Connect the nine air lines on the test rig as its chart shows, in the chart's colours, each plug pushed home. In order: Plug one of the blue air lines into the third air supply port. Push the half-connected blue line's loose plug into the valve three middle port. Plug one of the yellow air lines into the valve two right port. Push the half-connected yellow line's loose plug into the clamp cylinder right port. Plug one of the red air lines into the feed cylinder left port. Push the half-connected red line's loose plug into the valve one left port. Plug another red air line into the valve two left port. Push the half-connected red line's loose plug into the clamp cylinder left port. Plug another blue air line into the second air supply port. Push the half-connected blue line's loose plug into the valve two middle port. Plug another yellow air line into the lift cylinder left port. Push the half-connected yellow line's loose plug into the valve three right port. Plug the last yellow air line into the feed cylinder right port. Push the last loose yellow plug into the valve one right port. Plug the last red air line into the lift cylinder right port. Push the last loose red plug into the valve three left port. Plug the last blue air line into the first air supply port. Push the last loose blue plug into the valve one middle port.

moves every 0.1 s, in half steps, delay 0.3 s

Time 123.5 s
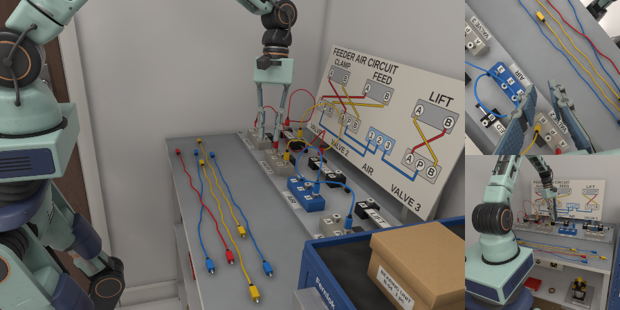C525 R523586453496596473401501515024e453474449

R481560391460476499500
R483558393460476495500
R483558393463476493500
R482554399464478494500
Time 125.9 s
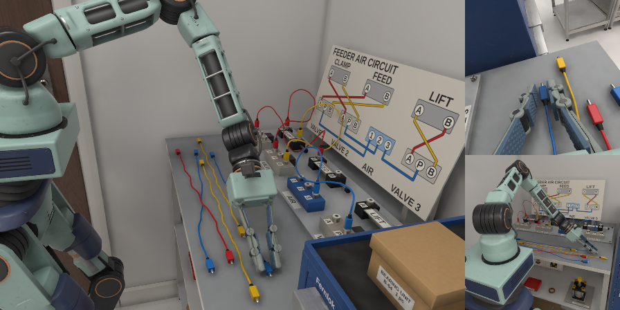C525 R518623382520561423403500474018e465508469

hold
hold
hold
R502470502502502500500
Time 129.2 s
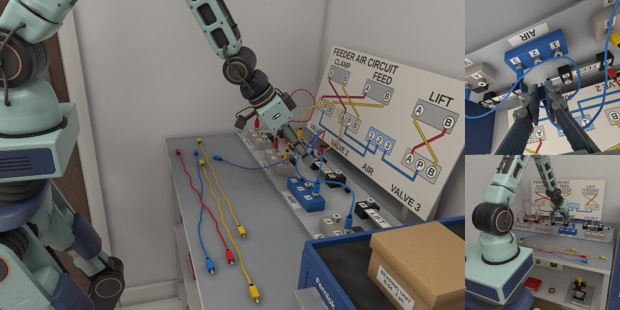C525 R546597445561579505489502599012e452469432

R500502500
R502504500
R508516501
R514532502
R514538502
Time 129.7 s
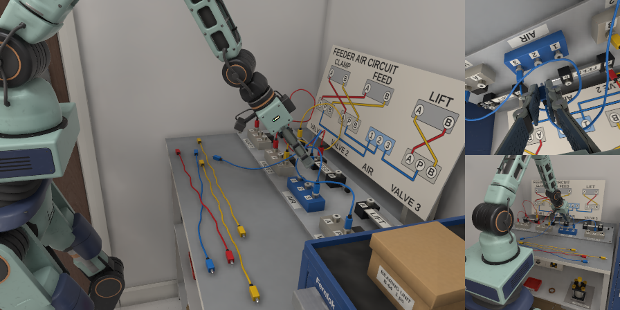C525 R546597445561579505489502599012e453470432

R510536501502500500500
R502528500
R496520500
R486512498
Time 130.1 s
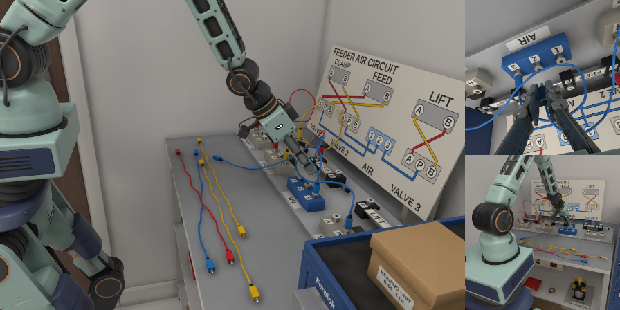C525 R548603445561579505489502599012e457474432

R482504498
R488500499
hold
hold
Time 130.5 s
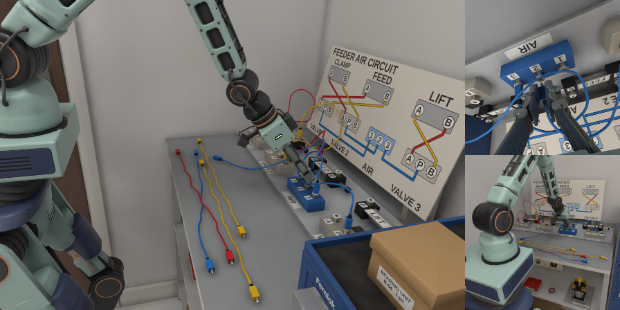C525 R547608445561579506489501599012e460477430

hold
hold
R500504500
R500514500
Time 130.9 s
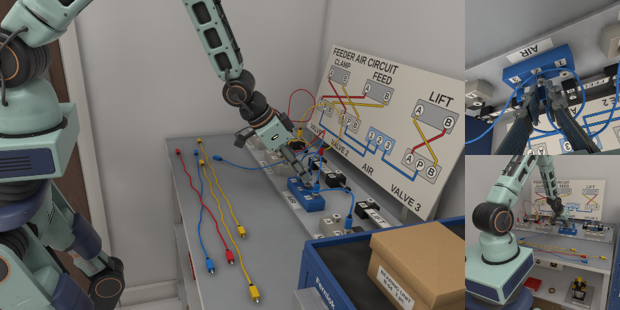C525 R546608445561579506489501599012e460477429

R500522500
R500530500
R500536500
R500534500
R500524500
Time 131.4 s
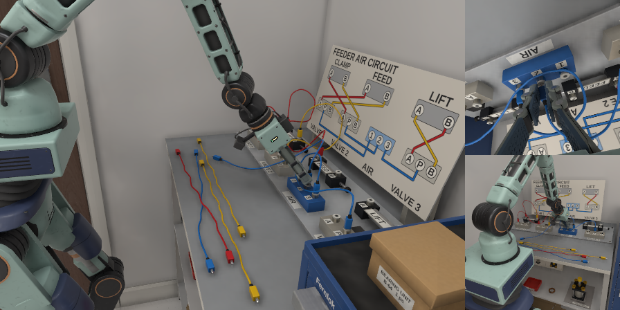C525 R546609445562578506489501599012e461478429

R500510500
R500498500
R500496500
hold
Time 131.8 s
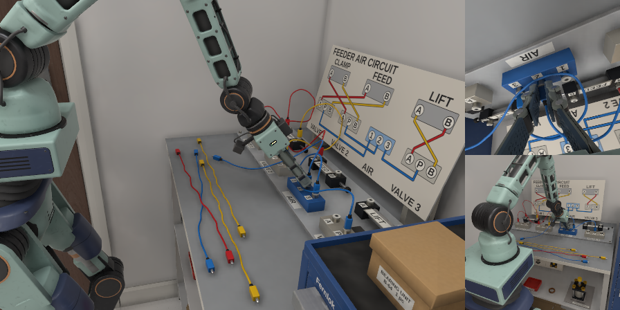C525 R546611445563577506489501599012e462480428

hold
R500496500500500500510
R500496500500500500508
hold
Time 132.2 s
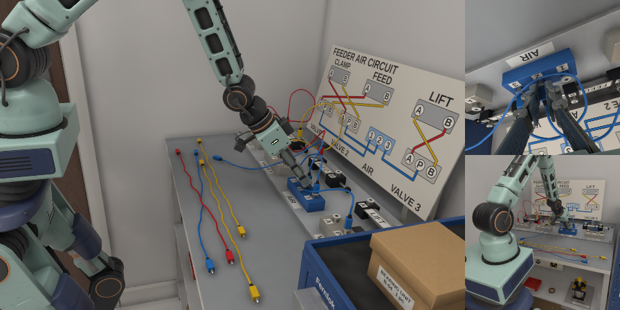C525 R546611445561579506489501599012e461479429

hold
hold
hold
R482478498500498504500
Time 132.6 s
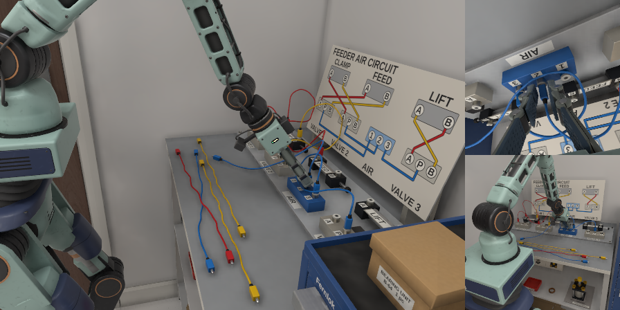C525 R546610445561579506489501599020e461479429

R464454496499498508500
R452426494496496514500
R448412494495492522500
R452398498496490534500
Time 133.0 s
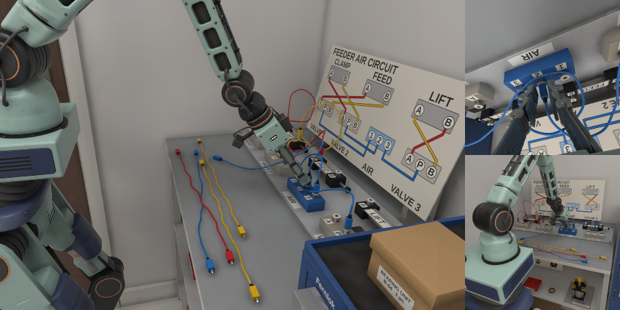C525 R544607444559580506488501599020e460477429

R455394505497492544500
R459416525494502550500
R461450544492512551503
R465482560492522551500
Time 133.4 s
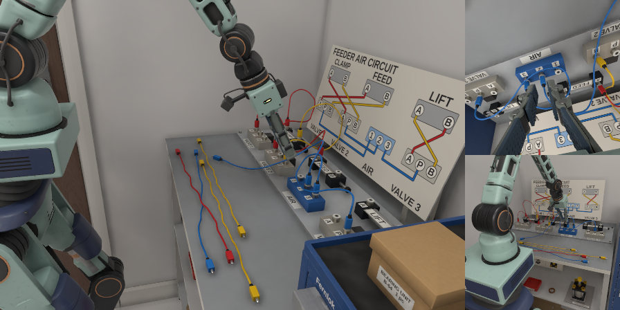C525 R533587444543590507482501598020e443462435

R468502567494530550504
R470516569497532546500
R470526569501530544500
R470536565505530545500
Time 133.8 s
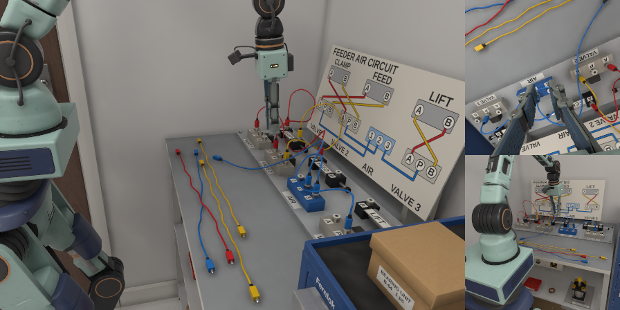C525 R524577454507600501493499600024e441463447

R470546563507532545500
R470556563511532544500
R470562563513530542500
R471568559515530540500
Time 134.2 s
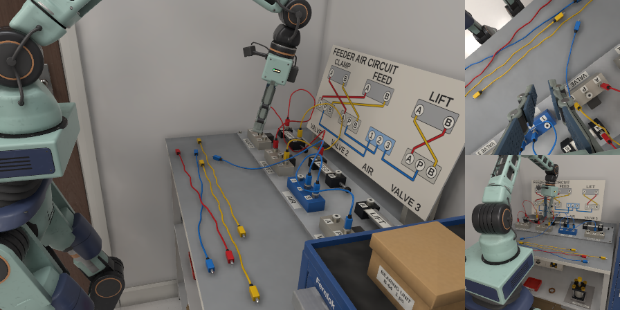C525 R518584468474596504517500599025e454478454

R471574559518530538500
R471576555520530537500
R472574551520528535500
R477564542517524528500e524582485
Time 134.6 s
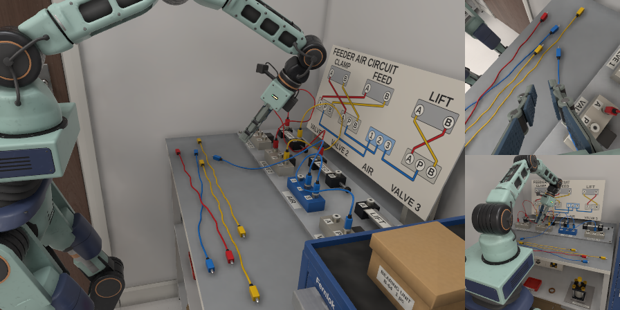C525 R511598482448583522539501592025e468499454

R486546531514518518500e513556490
R492522517509510507500
hold
hold
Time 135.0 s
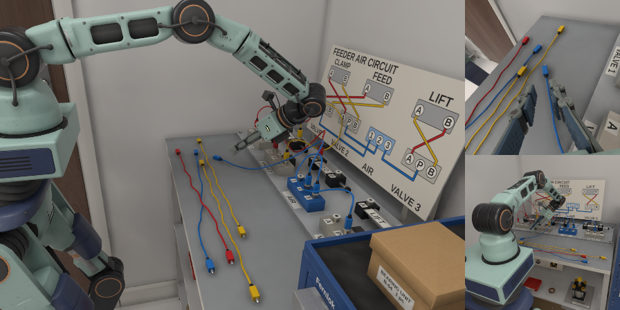C525 R506612492436565542555501583025e476519451

R480508516500502500500
R458518531500502500496
R443524541498502500500
R445528540498502500500
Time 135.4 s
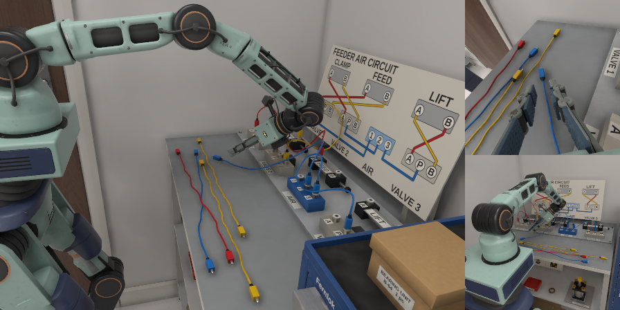C525 R505614494436562546558500581025e477522450

R458532529500502500500
R474532519
R487522509
hold
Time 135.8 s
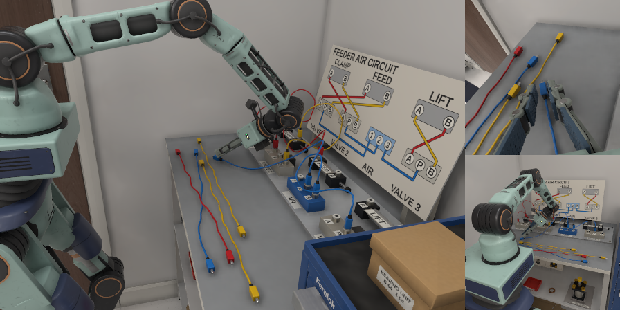C525 R493620502437562546560500580021e474517455

hold
R500500500500500500480
hold
hold
hold
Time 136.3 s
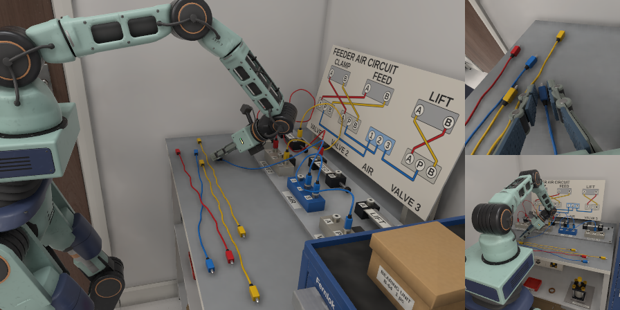C525 R490624504437562547560500580021e474518456

hold
hold
hold
hold
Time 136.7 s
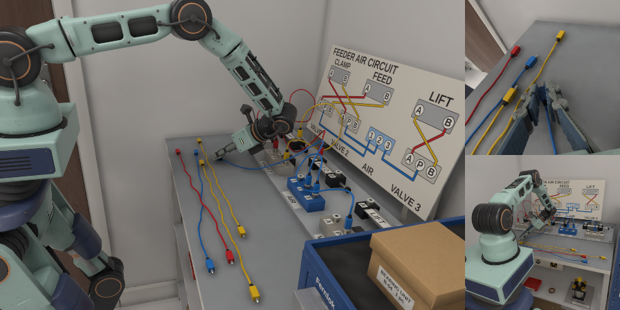C525 R490624504437562547560500580012e474518456

R502472500498500498500
R506442499497496494500
R514418498488488482500
R525412497481480474500
R531416496476474465500
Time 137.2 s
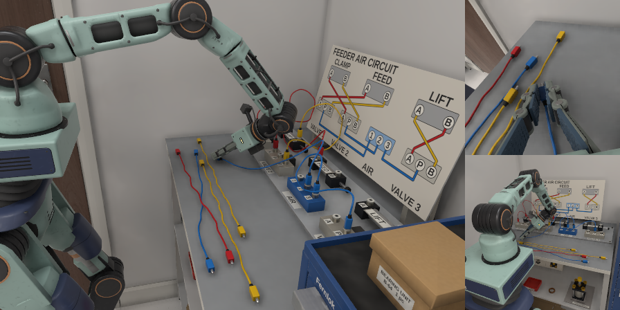C525 R490622504437562547560500580012e473516456

R535420494477472459500
R535424494479472455500e429422540
R533430492481472455500
R537434490481470455500
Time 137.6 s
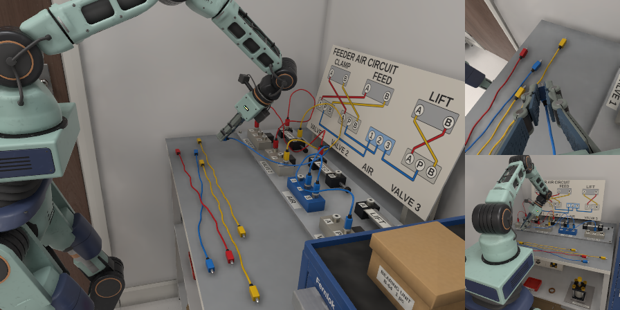C525 R495606503444576534551500586012e464497462

R542440489483470454500
R544452487487472454500
R546462485492472453500
R550474484494470453500
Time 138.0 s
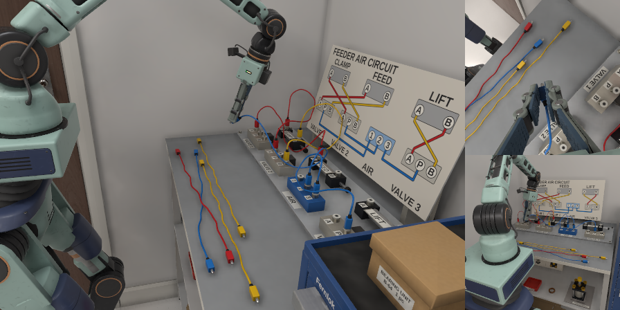C525 R502589502469594511532499595012e449481468

R552482482496468453500
R559496479500468454500
R561506477501468454500
R557522479505470456500
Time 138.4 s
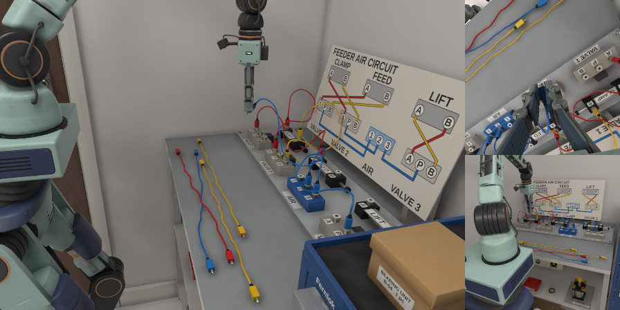C525 R514578498507600499507500600012e436470469

R551540480507470461500
R543562481508470465500
R532574484508472471500
R520572488507478479500
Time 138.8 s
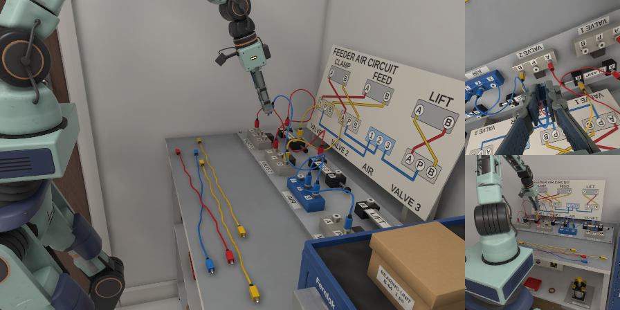C525 R527579494539592506483501599012e431465465

R511556493505484489500
R504532497503492494500
hold
hold
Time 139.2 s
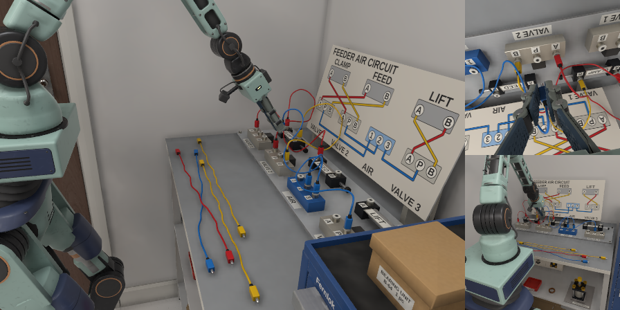C525 R534592490555581518465503594012e442469458

hold
R500518500
R498534500
R498542500
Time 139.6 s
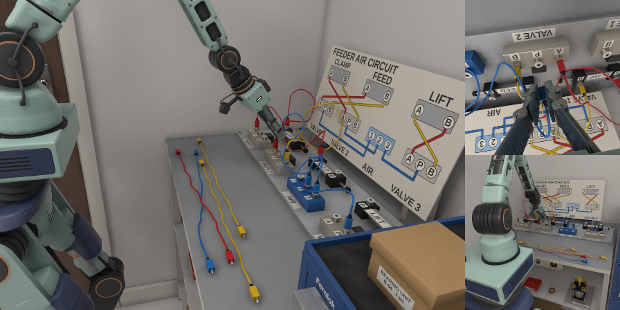C525 R534597490558579523460503592012e446471455

R498540498
R500530500
R500524500
R500522500
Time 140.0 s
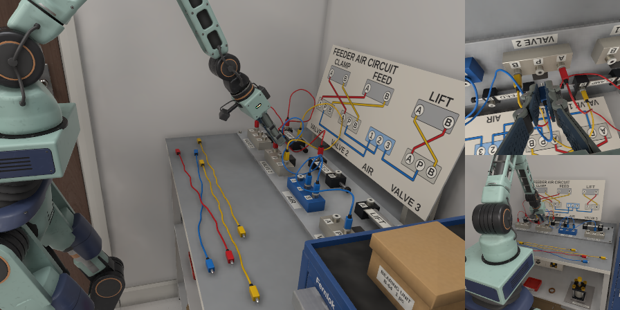C525 R534603490557579522460503592012e450474457

R500524500
R498530500
R500538500
R500536500
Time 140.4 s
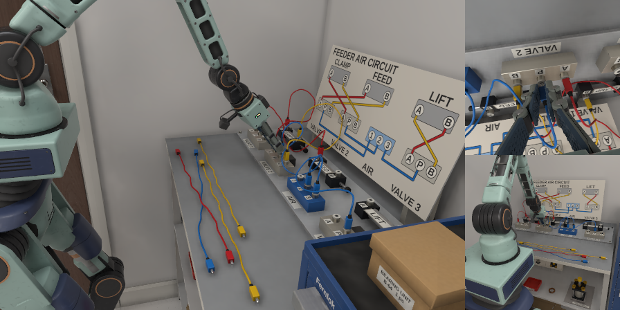C525 R534609490558578523460503592012e453478458

R500524500
R500512500
R500500500
R498496500
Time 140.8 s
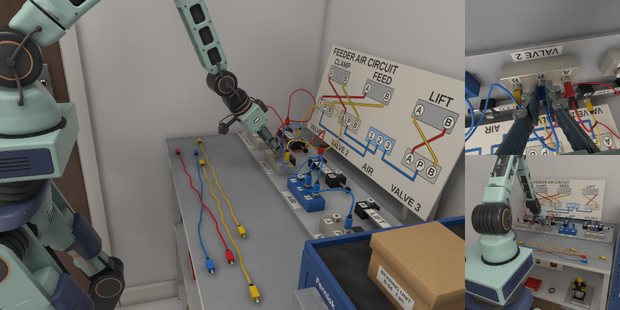C525 R534611490559577524460502592012e454480458

R498496500500500502500
hold
hold
R498498500500500500510
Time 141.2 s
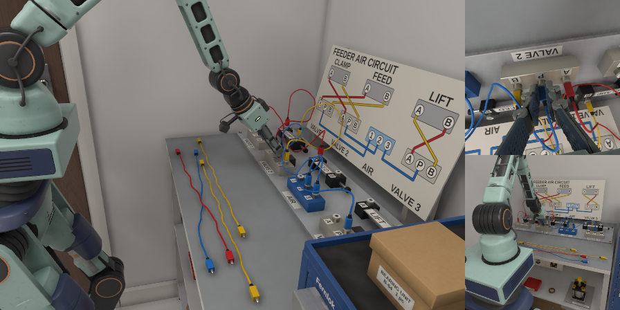C525 R534611490557579523460503592012e453479458

R498498500500500500508
hold
hold
hold
